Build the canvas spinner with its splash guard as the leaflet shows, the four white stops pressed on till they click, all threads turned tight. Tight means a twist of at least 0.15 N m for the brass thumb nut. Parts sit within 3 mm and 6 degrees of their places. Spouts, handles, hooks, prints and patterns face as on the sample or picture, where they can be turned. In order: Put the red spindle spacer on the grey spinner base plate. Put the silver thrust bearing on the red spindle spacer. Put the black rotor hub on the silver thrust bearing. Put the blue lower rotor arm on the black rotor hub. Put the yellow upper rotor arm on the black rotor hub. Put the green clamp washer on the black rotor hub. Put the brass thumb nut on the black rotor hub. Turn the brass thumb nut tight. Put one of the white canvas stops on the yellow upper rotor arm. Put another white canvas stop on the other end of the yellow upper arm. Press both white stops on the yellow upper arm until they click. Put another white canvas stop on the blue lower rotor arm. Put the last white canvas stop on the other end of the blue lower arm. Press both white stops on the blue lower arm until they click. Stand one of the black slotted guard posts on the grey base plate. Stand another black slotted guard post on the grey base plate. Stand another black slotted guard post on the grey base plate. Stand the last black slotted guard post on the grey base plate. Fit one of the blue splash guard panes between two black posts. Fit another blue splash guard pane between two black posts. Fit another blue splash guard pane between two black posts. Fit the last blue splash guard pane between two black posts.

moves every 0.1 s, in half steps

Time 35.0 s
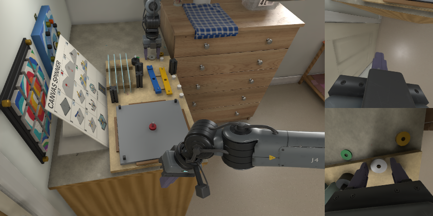C548 R491687513500600500598500519056e519548521 L505654318463593493591537518000e607572295

hold
hold
R500500500500500500460
R500500500500500500490
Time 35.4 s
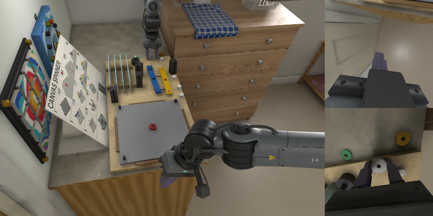C548 R492687513500600500598500519039e519548521 L505654318463593493591537518000e607572295

R500500500500500500490
R500500500500500500490
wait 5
R500488500
R499472498
R499454496
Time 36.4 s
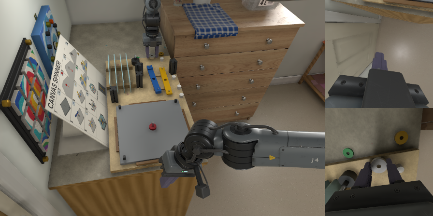C548 R492683512500600500598500519039e520545523 L505654318463593493591537518000e607572295

R500442490
R500440476
R501446460
R502460440
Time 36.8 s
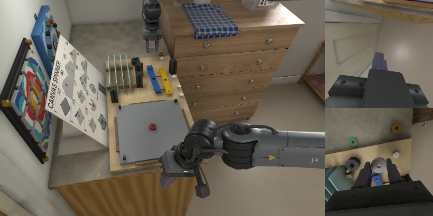C548 R492671506500600500598500518039e521535528 L505654318463593493591537518000e607572295

R501472426
R503484410
R503490400
R504492394
